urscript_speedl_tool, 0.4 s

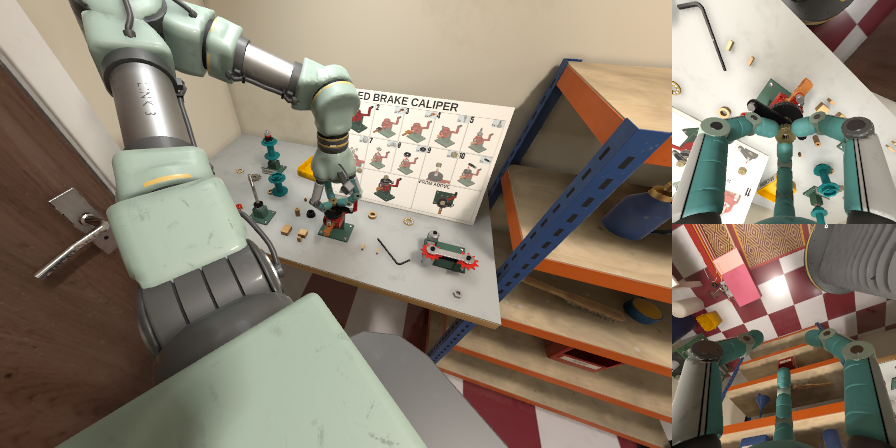R 453 267 -211, 0 100 0, -34 0 94, 55, tips 0 -35 147, 30 18 147, -31 18 147. L -7 391 437, 0 100 0, -67 0 -74, 16, tips 0 18 132, 13 -7 132, -13 -7 132. Base. Head 55 46. Camera 503, 0 72 69, 100 0 0

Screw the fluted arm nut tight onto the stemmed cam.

speedl(in_tool([0.000, 0.000, 0.000, 0.00, 0.00, 0.00]), a=5) # right
rq_move(157) # right
set_thumb([0.000, 0.000, 0.000]) # right
set_index([0.000, 0.000, 0.000]) # right
set_middle([0.000, 0.000, 0.000]) # right
speedl(in_tool([0.000, 0.000, 0.000, 0.00, 0.00, 0.00]), a=5) # left
rq_move(224) # left
set_thumb([0.000, 0.017, 0.007]) # left
set_index([0.020, -0.018, 0.012]) # left
set_middle([-0.024, -0.016, 0.015]) # left
set_base([0.000, 0.000, 0.000])
set_head([0.00, 0.00])
